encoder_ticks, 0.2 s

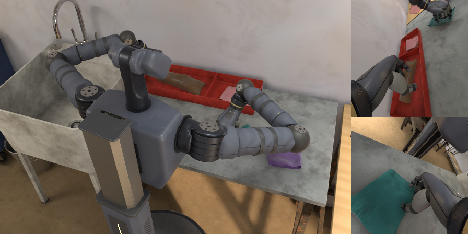R joints 67 48 -75 108 107 -98 -99, 380 -190 19, 6 -3 -100, -93 35 -7, 35, tips 15 12 124, 15 81 125, 7 43 74, -10 40 66, -22 40 59. L joints 88 68 -82 114 101 -55 -21, 497 212 152, 12 -4 -99, -46 89 -9, 24, tips 15 -20 124, 15 -74 125, 6 -43 74, -10 -40 66, -21 -39 59. Torso joints 606. Base. Camera -631 -555 1141, 62 38 -68, 48 -88 -6
2806,2596,1190,3275,3264,933,919,35,15,12,124,15,81,125,7,43,74,-10,40,66,-22,40,59,3051,2825,1116,3344,3199,1424,1810,24,15,-20,124,15,-74,125,6,-43,74,-10,-40,66,-21,-39,59,606,0,0,2048

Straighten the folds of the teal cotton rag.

2802,2593,1192,3260,3275,929,908,35,16,12,124,15,82,125,7,43,74,-10,40,66,-22,40,59,3051,2825,1116,3344,3199,1424,1810,24,15,-20,124,15,-74,125,6,-44,74,-10,-40,66,-21,-39,59,606,0,0,2048
